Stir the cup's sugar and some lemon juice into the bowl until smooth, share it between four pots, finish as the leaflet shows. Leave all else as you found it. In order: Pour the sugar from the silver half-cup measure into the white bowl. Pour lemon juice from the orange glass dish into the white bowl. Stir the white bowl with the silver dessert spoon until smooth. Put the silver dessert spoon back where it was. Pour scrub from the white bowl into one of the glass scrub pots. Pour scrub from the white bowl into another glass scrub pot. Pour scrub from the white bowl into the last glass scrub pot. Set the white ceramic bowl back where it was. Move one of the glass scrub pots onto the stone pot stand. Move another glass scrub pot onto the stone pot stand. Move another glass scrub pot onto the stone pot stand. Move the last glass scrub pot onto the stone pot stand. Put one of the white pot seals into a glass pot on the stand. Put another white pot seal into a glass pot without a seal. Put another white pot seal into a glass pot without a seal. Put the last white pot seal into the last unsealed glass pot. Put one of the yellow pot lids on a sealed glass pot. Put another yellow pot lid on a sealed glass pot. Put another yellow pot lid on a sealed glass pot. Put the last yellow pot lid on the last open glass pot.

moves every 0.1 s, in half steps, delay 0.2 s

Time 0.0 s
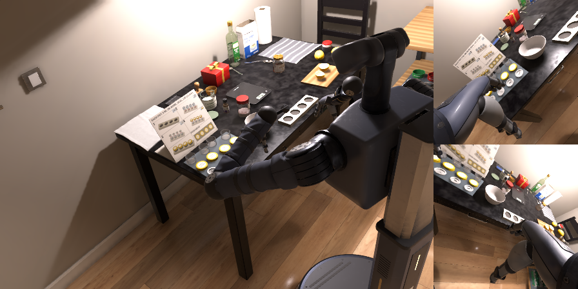C539 R585743571500600500445500584096t515488623i521606624m504606625r487607622l472604602e655750541 L510744545500600500555500416096t515512623i521394624m504394625r487393622l472396602e474720464

hold
L489498489
L471496470500502500500
L454494450500506500500
L441494435500506500500
L433492427500506500500
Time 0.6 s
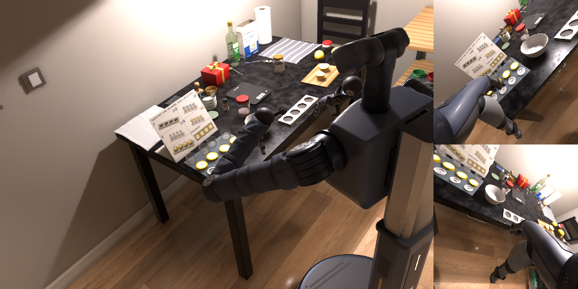C539 R585743571500600500445500584096t515488623i521606624m504606625r487607622l472604602e655750540 L506744541500600500554500416096t515512623i521394624m504394625r487393622l472396602e473719460

L431492425500506500500
L431492427500506500500
L433492427500506500500e490436383
L433492427500506500500
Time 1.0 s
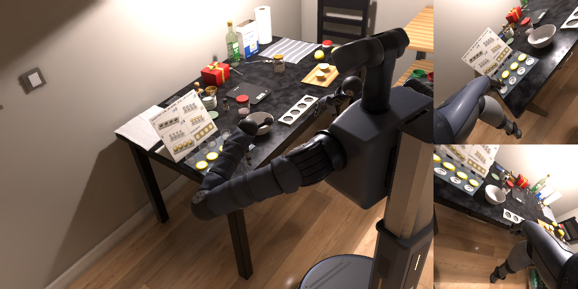C539 R585743571500600500445500584096t515488623i521606624m504606625r487607622l472604602e655750540 L489742523500600500549500413096t515512623i521394624m504394625r487393622l472396602e465710431

L431492427499506498500
L433492427499508498500
L431492427500506500500
L431492425500506500500
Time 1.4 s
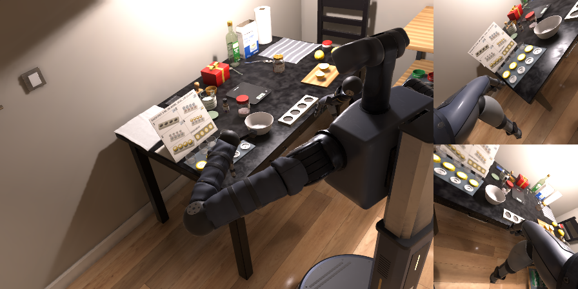C539 R585743571500600500445500584096t515488623i521606624m504606625r487607622l472604602e655750540 L474740508500600500545500410096t515512623i521394624m504394625r487393622l472396602e467693407

L431490427500506500500
L440492437500504500500
L456496452500504500500
L473498470
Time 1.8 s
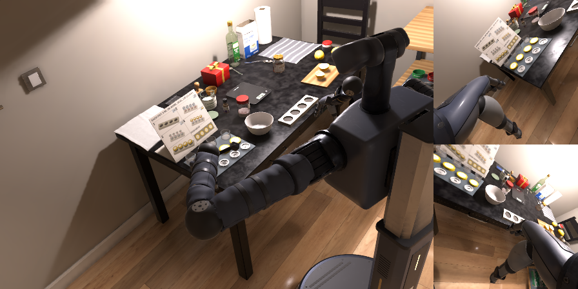C539 R585743571500600500445500584096t515488623i521606624m504606625r487607622l472604602e655750540 L461739494500600500541500409096t515512623i521394624m504394625r487393622l472396602e473678394

L489498489
L498500499
hold
hold
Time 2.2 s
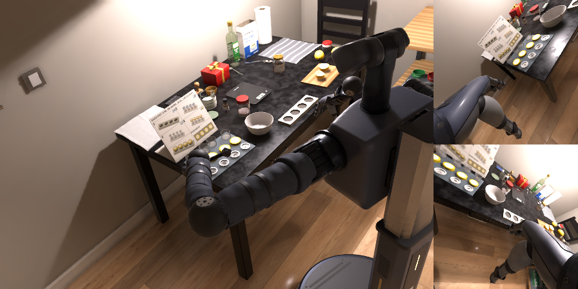C539 R585743571500600500445500584096t515488623i521606624m504606625r487607622l472604602e655750540 L456738489500600500540500408096t515512623i521394624m504394625r487393622l472396602e476670389

B500500497
B500500488
B500500476
R502500501 B500500464
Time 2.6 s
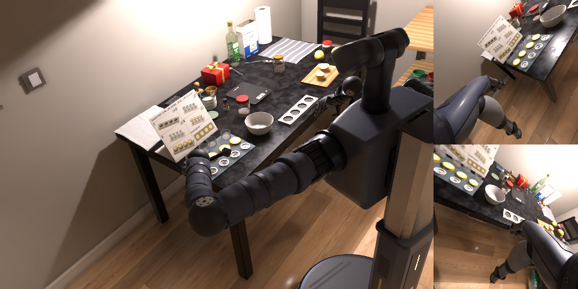C539 R587742571500600500446500584096t515488623i521606624m504606625r487607622l472604602e656750540 L457738490500600500539500408096t515512623i521394624m504394625r487393622l472396602e476671391

L503498503 B500500454
B500500445
R502500499 L501500502 B500500437
L501500502 B500500430
